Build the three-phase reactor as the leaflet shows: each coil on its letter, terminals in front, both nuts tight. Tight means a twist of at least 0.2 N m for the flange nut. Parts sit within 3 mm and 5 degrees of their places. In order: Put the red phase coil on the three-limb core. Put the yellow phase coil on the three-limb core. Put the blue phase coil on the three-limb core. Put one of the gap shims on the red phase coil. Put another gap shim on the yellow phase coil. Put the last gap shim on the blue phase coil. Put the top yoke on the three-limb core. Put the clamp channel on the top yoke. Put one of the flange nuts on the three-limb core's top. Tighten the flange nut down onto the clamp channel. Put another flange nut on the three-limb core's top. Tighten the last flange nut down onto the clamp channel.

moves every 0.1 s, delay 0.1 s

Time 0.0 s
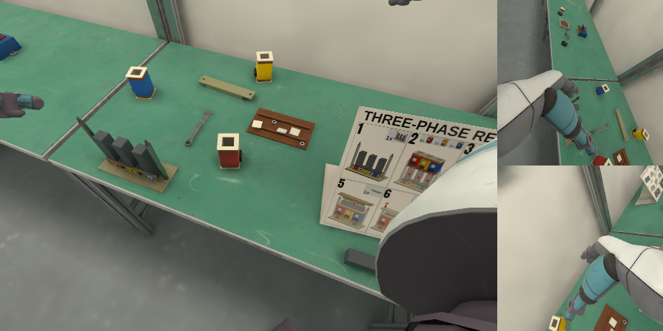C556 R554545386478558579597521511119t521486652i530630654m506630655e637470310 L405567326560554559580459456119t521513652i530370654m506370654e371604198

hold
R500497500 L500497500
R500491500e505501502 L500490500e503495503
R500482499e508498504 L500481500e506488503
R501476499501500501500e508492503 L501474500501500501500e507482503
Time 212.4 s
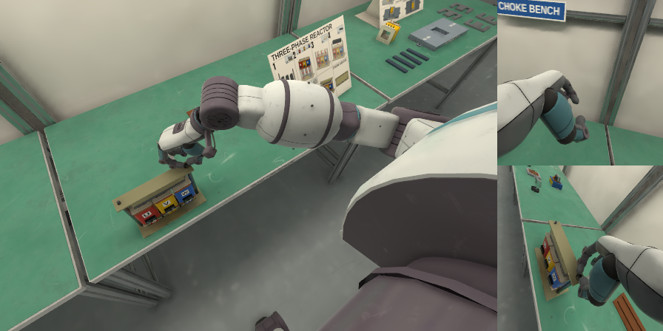C556 R455640346499600500401499517000t518546635i533569637m509556586e593606345 L303587303511567573584533457018t524469634i525414635m508446593e355541144

Rt508506496i497495496
hold
Rt503500499i499500499
Rt502497499i499503500
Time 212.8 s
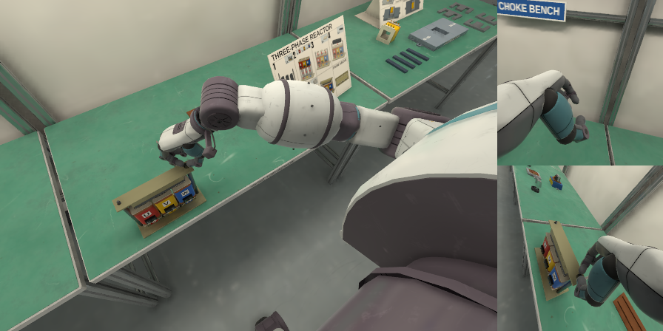C556 R455640346499600500401499517000t523544635i527571636m509556586e593606345 L303587303511567573584533457018t524469634i525414635m508446593e355541144

Rt501495499i499505500
Rt498496500i501505500
Rt493499500i506502500
Rt489503500i510497500
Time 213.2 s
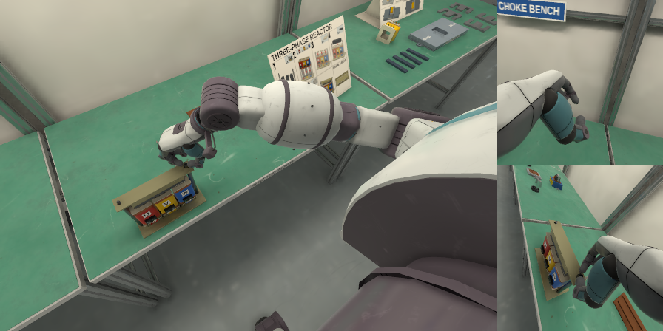C556 R455640346499600500401499517004t525540634i527575636m509556586e593606345 L303587303511567573584533457018t524469634i525414635m508446593e355541144

Rt488506500i511494500
Rt493507500i507493500
Rt499507500i500493499
Rt505508499i495492498
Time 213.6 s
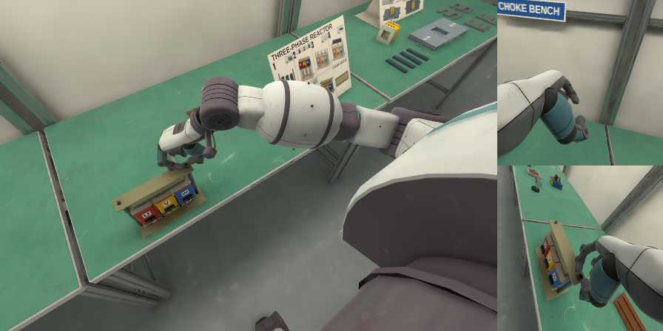C556 R455640346499600500401499517000t512545634i539571636m509556586e593606345 L303587303511567573584533457018t524469634i525414635m508446593e355541144

Rt507508498i494492497
Rt507505498i497496498
Rt507504498i497496498
Rt508504497i496496497
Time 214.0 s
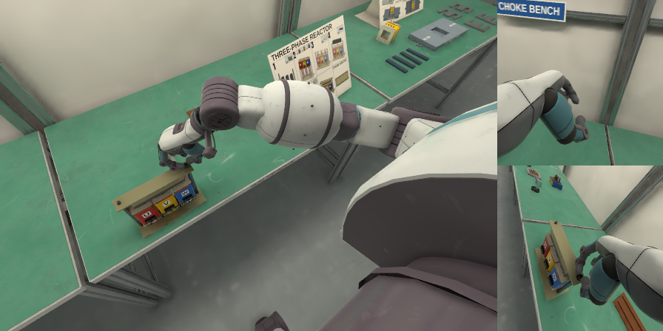C556 R455640346499600500401499517000t513549635i535567636m509556586e593606345 L303587303511567573584533457018t524469634i525414635m508446593e355541144

Rt509504497i496496497
Rt509505496i496496496
Rt509505496i496495496
Ri496495496
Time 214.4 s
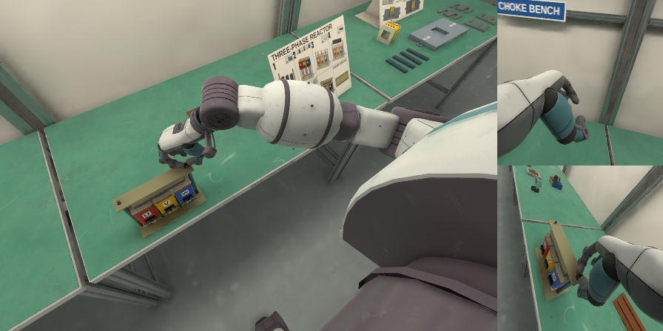C556 R455640346499600500401499517000t519546635i532570637m509556586e593606345 L303587303511567573584533457018t524469634i525414635m508446593e355541144

Rt507506497
Ri499494497
Rt502499499i499502499
Rt501496499i499505500
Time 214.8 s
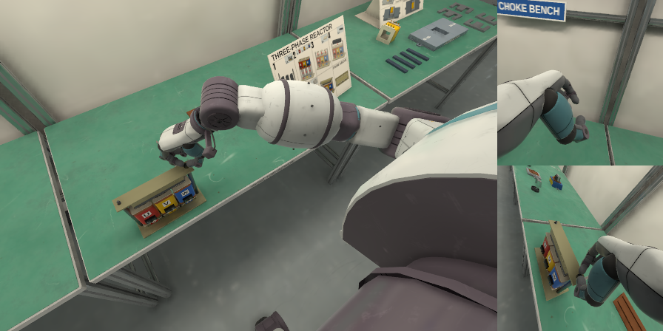C556 R455640346499600500401499517000t524544635i527571637m509556586e593606345 L303587303511567573584533457018t524469634i525414635m508446593e355541144

Rt500495499
Rt495497500i503503500
Rt491501500i509499500
Rt488505500i512495500
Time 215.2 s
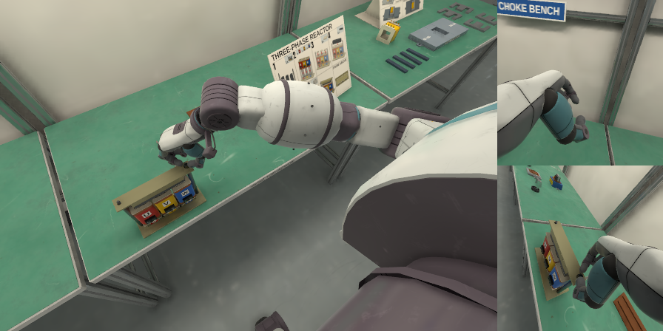C556 R455640346499600500401499517005t524540634i527576636m509556586e593606345 L303587303511567573584533457018t524469634i525414635m508446593e355541144

Rt491507500i509494500
Rt497507500i503493499
Rt503508499i497493498
Rt506508498i494492497
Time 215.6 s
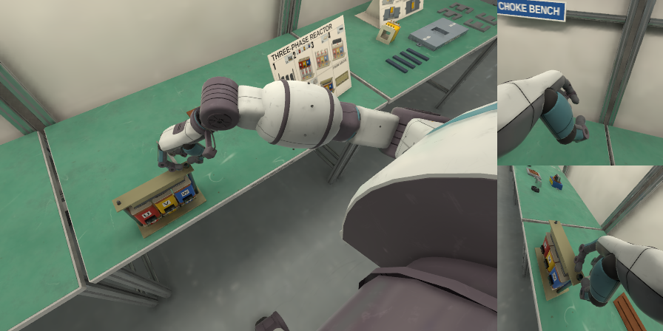C556 R455640346499600500401499517000t512547634i539570636m509556586e593606345 L303587303511567573584533457018t524469634i525414635m508446593e355541144

Rt506505499
Rt507504498i497496498
Ri497496497
Rt508504497i496496497
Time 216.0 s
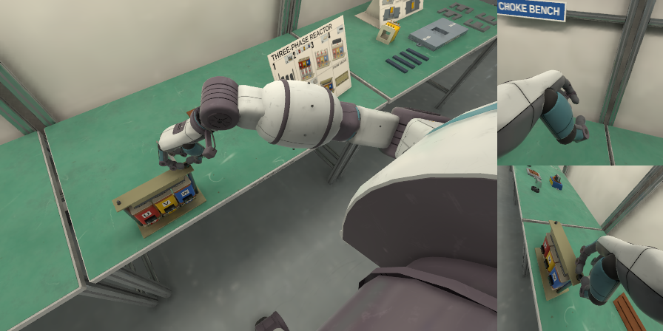C556 R455640346499600500401499517000t514548635i535568636m509556586e593606345 L303587303511567573584533457018t524469634i525414635m508446593e355541144

Rt508505497i495496497
Rt508505497i495496497
Rt508506496i496495497
Rt508506496
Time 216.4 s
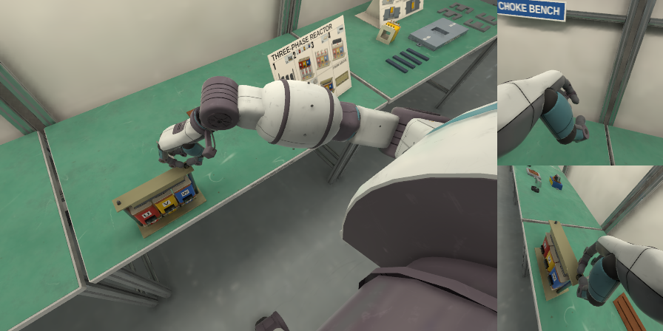C556 R455640346499600500401499517000t519546635i531570637m509556586e593606345 L303587303511567573584533457018t524469634i525414635m508446593e355541144

hold
Rt503499499i499501499
Rt502497499i499504499
Rt501495499i499505499
